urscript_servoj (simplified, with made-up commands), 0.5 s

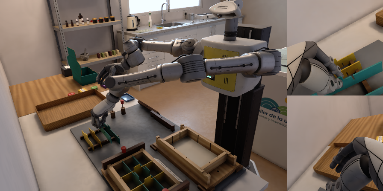R joints 59 77 -43 123 -146 92 -33, 659 -353 1022, 80 19 -57, 24 -97 0, 30, tips 15 28 134, 25 74 136, 7 74 136, -12 74 132. L joints 101 7 -101 41 -90 47 -115, 763 -189 872, 0 -18 -98, -100 0 0, 0, tips 17 -43 134, 26 -57 136, 6 -58 135, -11 -43 66. Torso joints 619. Base. Camera 1069 687 1449, -49 -75 -43, -82 57 -6
right: servoj([1.0213, 1.3525, -0.7452, 2.1382, -2.5478, 1.6016, -0.5699])
right: rq_move(182)
right: set_thumb([0.015, 0.028, 0.134])
right: set_index([0.025, 0.074, 0.136])
right: set_middle([0.007, 0.074, 0.136])
right: set_ring([-0.012, 0.074, 0.132])
left: servoj([1.7608, 0.1285, -1.7702, 0.7069, -1.5760, 0.8236, -2.0024])
left: rq_move(255)
left: set_thumb([0.017, -0.043, 0.134])
left: set_index([0.026, -0.057, 0.136])
left: set_middle([0.006, -0.058, 0.135])
left: set_ring([-0.011, -0.043, 0.066])
set_torso([0.619])
set_base([0.000, 0.000, 0.0000])

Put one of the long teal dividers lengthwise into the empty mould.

right: servoj([1.0224, 1.3517, -0.7452, 2.1398, -2.5480, 1.6041, -0.5695])
left: servoj([1.8419, 0.2527, -1.7700, 0.9063, -1.5855, 0.8550, -1.9202])
left: set_thumb([0.018, -0.052, 0.131])
left: set_index([0.024, -0.052, 0.134])
left: set_middle([0.007, -0.055, 0.133])
left: set_ring([-0.011, -0.045, 0.061])
